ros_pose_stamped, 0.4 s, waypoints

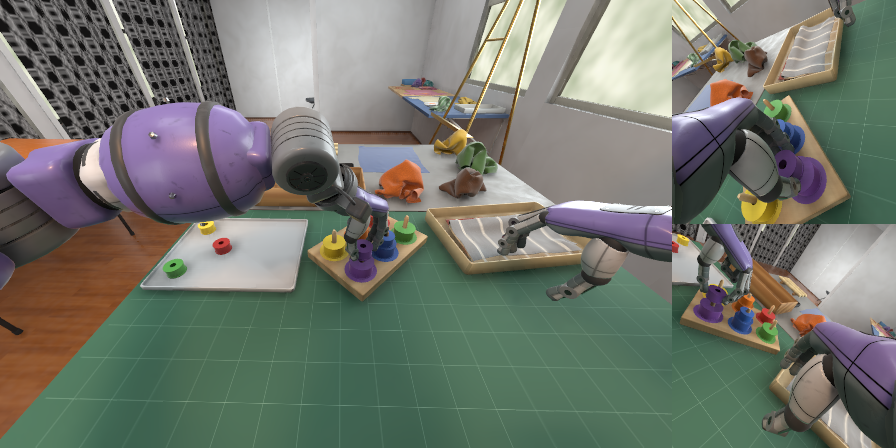R 433 -274 122, 16 7 -98, 92 36 18, 60, tips 15 9 125, 21 84 125, 4 84 125, -13 85 122. L 517 -51 82, 0 0 -100, -69 72 0, 29, tips 15 -23 124, 24 -66 125, 7 -67 125, -11 -43 56. Base. Head 0 37. Camera 219 0 362, 80 0 -60, 0 -100 0
right_pose: {position: {x: 0.4333, y: -0.2744, z: 0.1221}, orientation: {x: 0.560, y: 0.824, z: 0.074, w: 0.049}}
right_gripper: {position: 0.0597}
right_thumb: {thumb_x: 0.0150, thumb_y: 0.0094, thumb_z: 0.1246}
right_index: {index_x: 0.0207, index_y: 0.0843, index_z: 0.1253}
right_middle: {middle_x: 0.0039, middle_y: 0.0840, middle_z: 0.1254}
right_ring: {ring_x: -0.0129, ring_y: 0.0847, ring_z: 0.1218}
left_pose: {position: {x: 0.5174, y: -0.0509, z: 0.0824}, orientation: {x: -0.372, y: 0.928, z: 0.002, w: 0.000}}
left_gripper: {position: 0.0289}
left_thumb: {thumb_x: 0.0145, thumb_y: -0.0225, thumb_z: 0.1244}
left_index: {index_x: 0.0239, index_y: -0.0656, index_z: 0.1254}
left_middle: {middle_x: 0.0068, middle_y: -0.0673, middle_z: 0.1254}
left_ring: {ring_x: -0.0108, ring_y: -0.0432, ring_z: 0.0559}
base: {forward: 0.0000, left: 0.0000, turn_left: 0.000}
head: {pan: 0.000, tilt: 0.649}

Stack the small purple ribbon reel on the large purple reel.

right_pose: {position: {x: 0.4335, y: -0.2742, z: 0.1223}, orientation: {x: 0.560, y: 0.823, z: 0.076, w: 0.050}}
right_thumb: {thumb_x: 0.0150, thumb_y: 0.0097, thumb_z: 0.1246}
right_index: {index_x: 0.0207, index_y: 0.0844, index_z: 0.1253}
right_middle: {middle_x: 0.0039, middle_y: 0.0841, middle_z: 0.1254}
right_ring: {ring_x: -0.0129, ring_y: 0.0848, ring_z: 0.1218}
left_pose: {position: {x: 0.5175, y: -0.0509, z: 0.0722}, orientation: {x: -0.372, y: 0.928, z: -0.002, w: 0.000}}
left_gripper: {position: 0.0149}
left_thumb: {thumb_x: 0.0160, thumb_y: -0.0318, thumb_z: 0.1229}
left_index: {index_x: 0.0230, index_y: -0.0605, index_z: 0.1240}
left_middle: {middle_x: 0.0061, middle_y: -0.0621, middle_z: 0.1238}
left_ring: {ring_x: -0.0103, ring_y: -0.0428, ring_z: 0.0559}
base: {forward: 0.0001, left: 0.0001, turn_left: 0.001}
head: {pan: 0.002, tilt: 0.649}
